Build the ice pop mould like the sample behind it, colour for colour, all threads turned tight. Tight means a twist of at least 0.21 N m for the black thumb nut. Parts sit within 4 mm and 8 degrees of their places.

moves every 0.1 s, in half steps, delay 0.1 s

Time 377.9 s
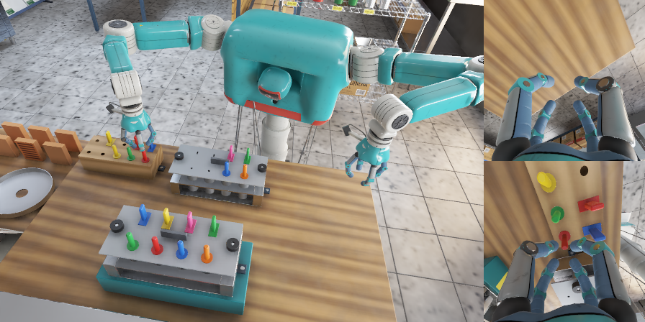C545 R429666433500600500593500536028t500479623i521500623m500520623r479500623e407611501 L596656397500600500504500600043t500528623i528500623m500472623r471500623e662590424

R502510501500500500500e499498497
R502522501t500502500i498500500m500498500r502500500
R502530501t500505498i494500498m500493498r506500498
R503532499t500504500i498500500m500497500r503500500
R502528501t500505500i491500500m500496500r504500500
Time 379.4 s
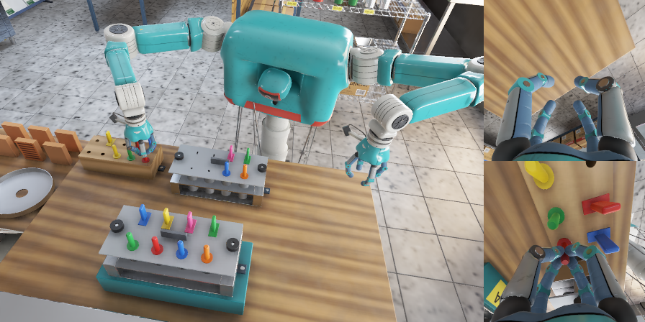C545 R430675432500600500593500536007t500491622i510500622m500510622r490500621e407615500 L596656397500600500504500600043t500528623i528500623m500472623r471500623e662591424

R501470503m500483490
R500444500
R500422500
R504412501500498500500
R529418493500494500500
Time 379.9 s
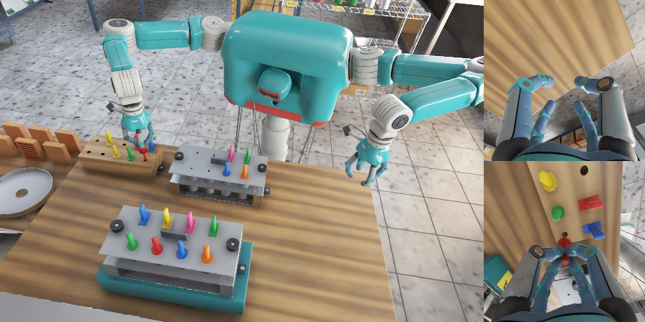C545 R430662432500600500593500536007t500490622i510500622m500510622r490500622e407610501 L596656397500600500504500600043t500528623i528500623m500472623r471500623e662591424

R555430484500492500500
R576438477500490500500e526470452
R591442473500488500500
R600450471500488500500
R604464469500488500500
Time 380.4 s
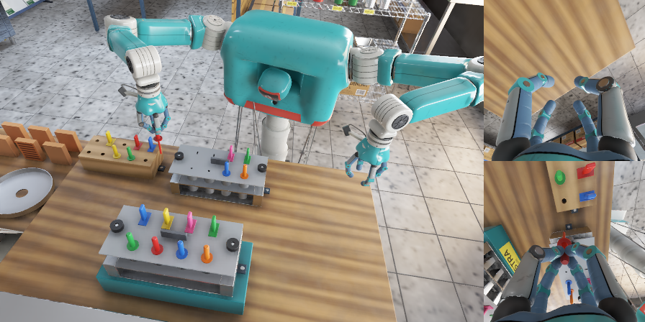C545 R448645426500600500590500544007t500490622i510500622m500510622r490500622e413602491 L596656397500600500504500600043t500528623i528500623m500472623r471500623e662591424

R606486469500488500500
R606506469500488500500
R600518471500488500500
R589522473500490500500e552508449
R571526481498490499500e544506460
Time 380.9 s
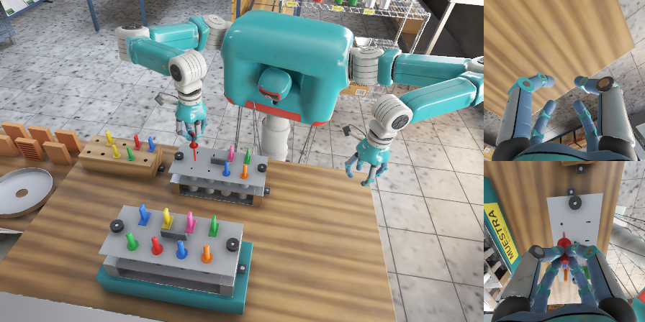C545 R476645418500600500584500554007t500490622i510500622m500510622r490500622e427602472 L596656397500600500504500600043t500528623i528500623m500472623r471500623e662591424

R552526487498490499500
R526516494500492500500
hold
hold
hold
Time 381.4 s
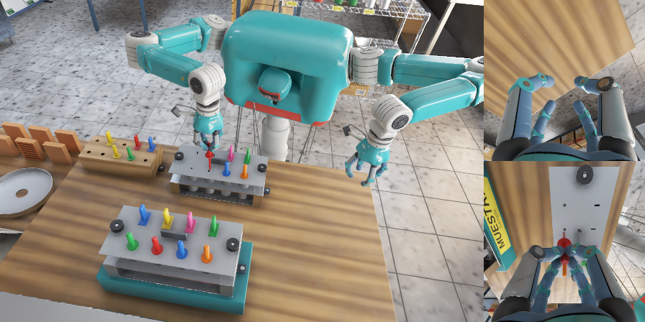C545 R485650415500600500580500559007t500490622i510500622m500510622r490500622e435604465 L596656397500600500504500600043t500528623i528500623m500472623r471500623e662591424

R499500502502500501500
R496504502503500502500
R498508503
R501508503
R502508501
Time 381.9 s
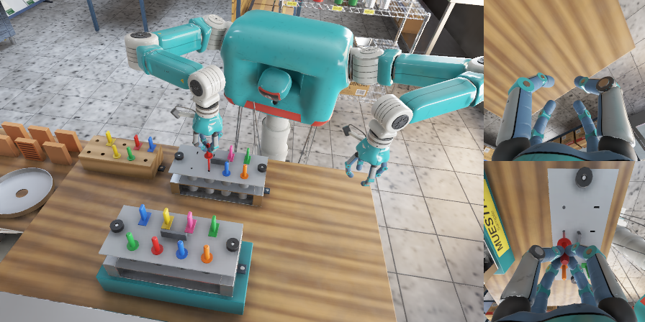C545 R484651415499600502580500559007t500490622i510500622m500510622r490500622e435604465 L596656397500600500504500600043t500528623i528500623m500472623r471500623e662591424

R500508500
R499504502
hold
hold
hold
R502520501i483500489m501483490r513500492
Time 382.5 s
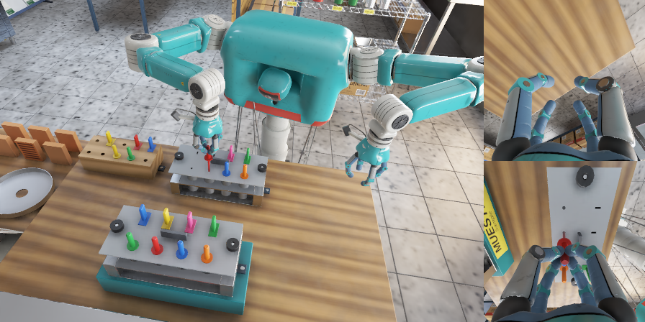C545 R484653415499600502580500559007t500490622i510500622m500510622r490500622e435605465 L596656397500600500504500600043t500528623i528500623m500472623r471500623e662591424

R502542501
R501556503
R501554503t500508495i487500492m501487492r510500494
R501538503t500503499i495500498m500495498r504500499
R502518501t500499500i501500500m500501500r499500500
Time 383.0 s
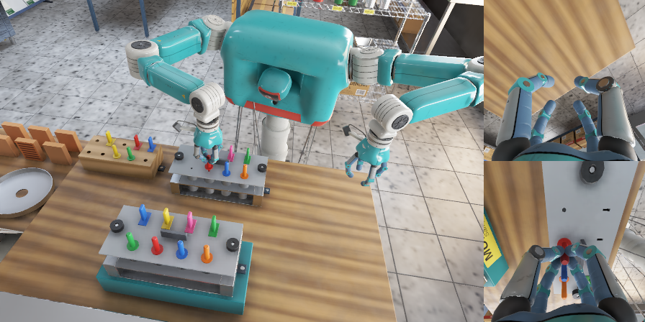C545 R484664415499600502580500559007t500490622i510500622m500510622r490500622e434612465 L596656397500600500504500600043t500528623i528500623m500472623r471500623e662591424

R502506501t500498500i502500500m500502500r498500500
Rt500497500i503500500m500503500r497500500
Rt500496500i504500500m500504500r496500500
Rt500495500i505500500m500505500r495500500
Rt500495500
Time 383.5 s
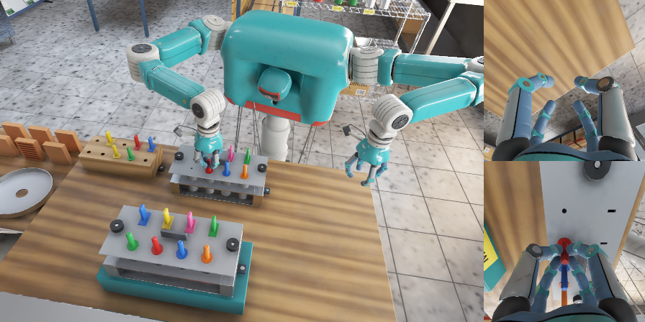C545 R484667415499600502580500559014t500487623i514500622m500514622r487500622e434613465 L596656397500600500504500600043t500528623i528500623m500472623r471500623e662591424

Ri503500501m500503501r496500501
R501492503t500495501i505500501m500505501r494500501
R499470502500502500500t500495501i505500501m500505501r494500501
R492448504500504500500
R465450515500512500500t500498500
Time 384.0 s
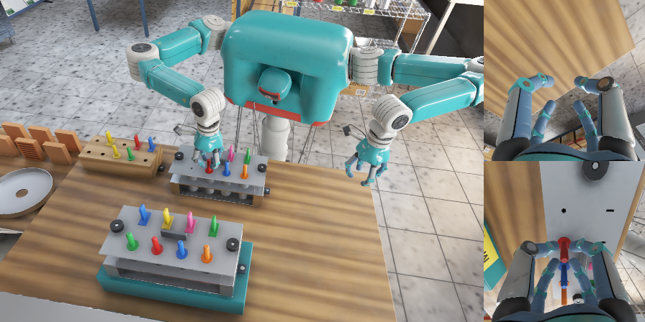C545 R484665415499600502581500559028t500479623i520500623m500520623r480500623e434612465 L596656397500600500504500600043t500528623i528500623m500472623r471500623e662591424

R434466530500520500500
R406486542500524500500i501500500e430490563
R390502548500526500500e427492578
R386510550500526500500
R387510551500526500500
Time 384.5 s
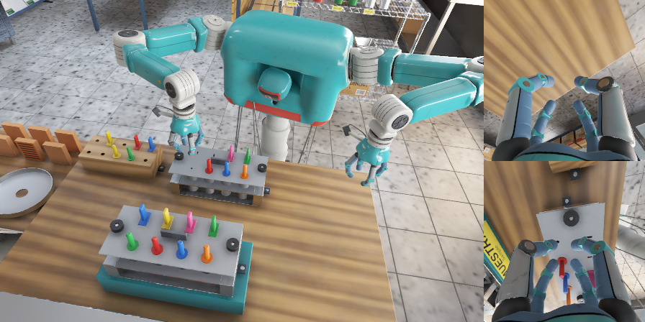C545 R465658423499600502590500544031t500477623i522500623m500522624r477500623e421608478 L596656397500600500504500600043t500528623i528500623m500472623r471500623e662591424

R386510550500526500500
R387512548498524499500
R387512548497524501500
R387512548499526502500e473488581
R387512548500526500500
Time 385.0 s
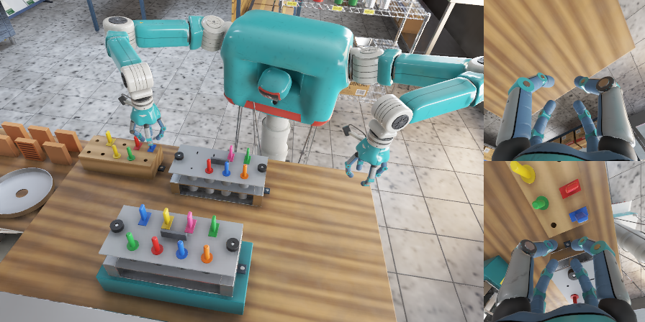C545 R434662437500600500598500521031t500477623i523500623m500522624r477500623e407608503 L596656397500600500504500600043t500528623i528500623m500472623r471500623e662591424

R387512548500524500500
R390510548500524500500
R397508544498526499500
R417508536498526499500
R438506527500524500500
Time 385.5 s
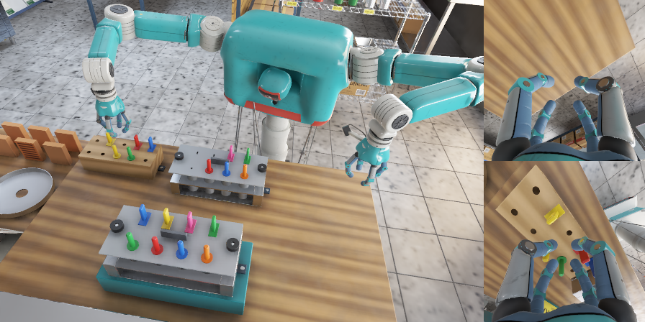C545 R403666450501600500600499497031t500477623i523500623m500522624r477500623e403606521 L596656397500600500504500600043t500528623i528500623m500472623r471500623e662591424

R467502516
R491498506499504502500
hold
hold
R500508500
